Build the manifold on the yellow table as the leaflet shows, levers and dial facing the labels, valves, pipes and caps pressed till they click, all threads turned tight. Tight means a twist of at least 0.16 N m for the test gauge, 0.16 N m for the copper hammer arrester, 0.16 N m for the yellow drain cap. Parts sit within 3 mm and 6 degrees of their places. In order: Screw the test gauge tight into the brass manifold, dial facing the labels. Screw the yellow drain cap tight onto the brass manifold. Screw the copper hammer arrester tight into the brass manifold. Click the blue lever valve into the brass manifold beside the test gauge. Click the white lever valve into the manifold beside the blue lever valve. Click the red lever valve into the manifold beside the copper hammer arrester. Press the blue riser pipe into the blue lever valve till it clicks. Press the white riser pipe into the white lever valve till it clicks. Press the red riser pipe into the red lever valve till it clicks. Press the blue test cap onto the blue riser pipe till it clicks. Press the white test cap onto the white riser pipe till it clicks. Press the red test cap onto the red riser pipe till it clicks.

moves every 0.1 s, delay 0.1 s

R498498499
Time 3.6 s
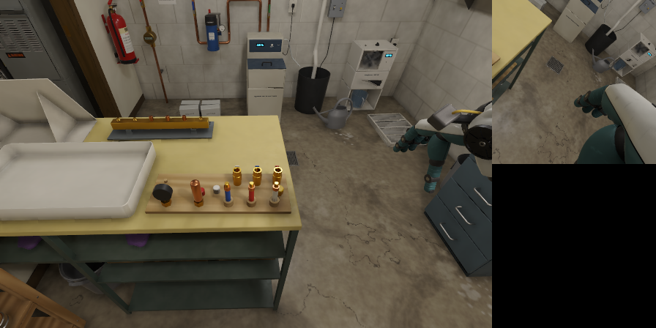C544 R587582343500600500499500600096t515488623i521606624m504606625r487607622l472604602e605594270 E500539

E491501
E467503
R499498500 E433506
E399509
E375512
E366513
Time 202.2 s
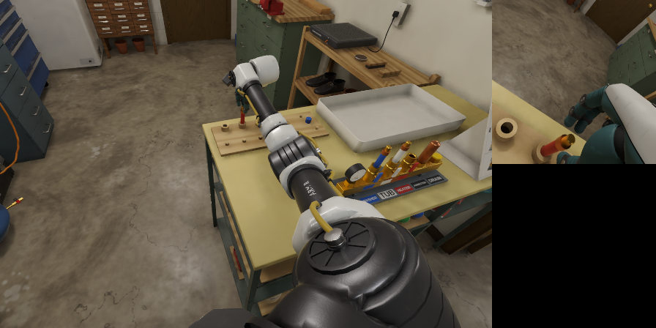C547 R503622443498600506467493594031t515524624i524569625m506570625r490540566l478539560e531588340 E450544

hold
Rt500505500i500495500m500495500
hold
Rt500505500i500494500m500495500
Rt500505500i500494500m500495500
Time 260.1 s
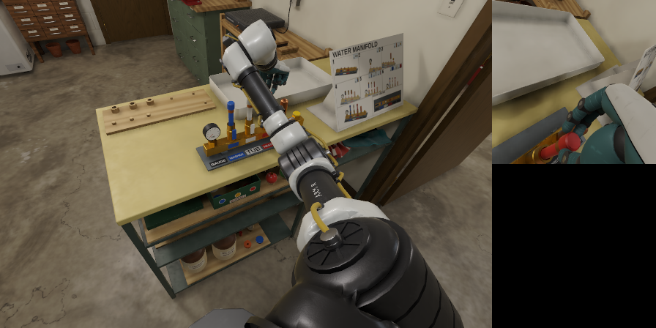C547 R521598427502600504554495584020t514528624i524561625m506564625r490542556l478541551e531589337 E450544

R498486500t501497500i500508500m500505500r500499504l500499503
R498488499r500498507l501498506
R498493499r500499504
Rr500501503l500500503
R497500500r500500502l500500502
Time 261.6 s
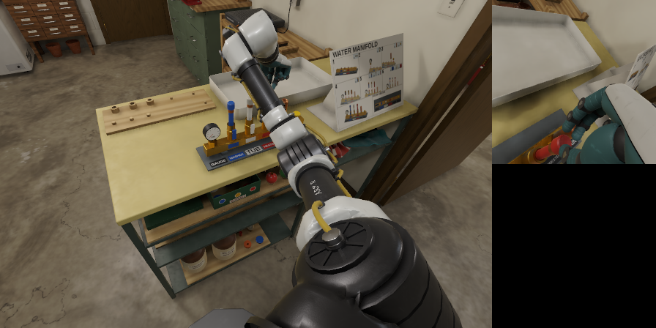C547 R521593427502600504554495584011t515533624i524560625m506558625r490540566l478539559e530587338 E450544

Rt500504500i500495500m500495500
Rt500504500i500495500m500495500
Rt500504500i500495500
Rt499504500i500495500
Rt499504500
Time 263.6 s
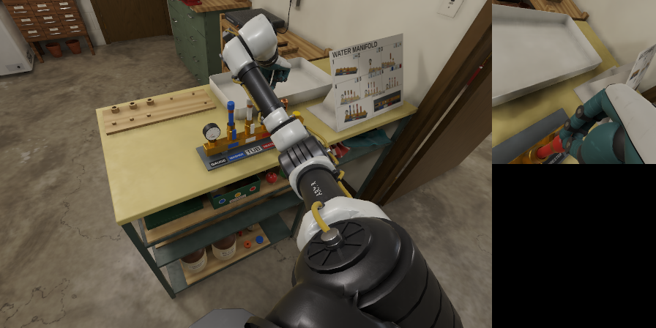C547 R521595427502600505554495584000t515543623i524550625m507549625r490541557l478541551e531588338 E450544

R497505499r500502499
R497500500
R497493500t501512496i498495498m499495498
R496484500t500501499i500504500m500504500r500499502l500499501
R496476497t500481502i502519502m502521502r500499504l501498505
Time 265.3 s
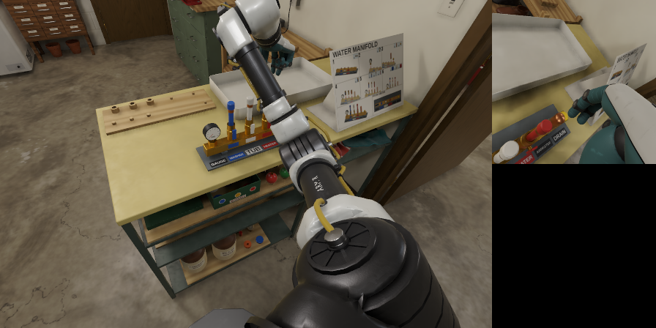C547 R520579416502600504554495584060t515509624i524584626m506584625r490540566l478539559e531584339 E450544

hold
hold
hold
hold
hold
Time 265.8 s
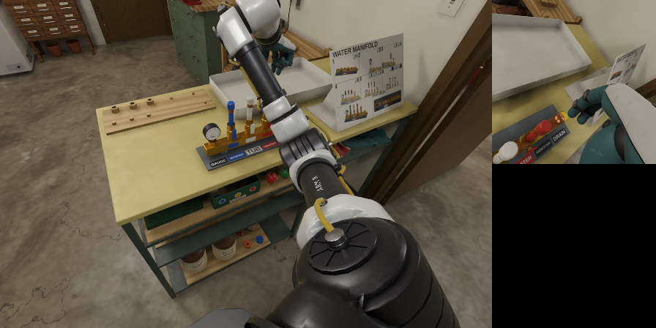C547 R520578416502600504554495584060t515509624i524584626m506584625r490540566l478539559e531584339 E450544

hold
hold
hold
hold
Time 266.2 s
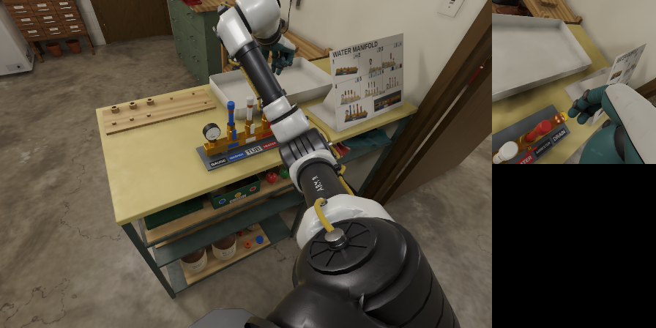C547 R520578416502600504554495584060t515509624i524584626m506584625r490540566l478539559e531584339 E450544

hold
hold
hold
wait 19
R497500501
done
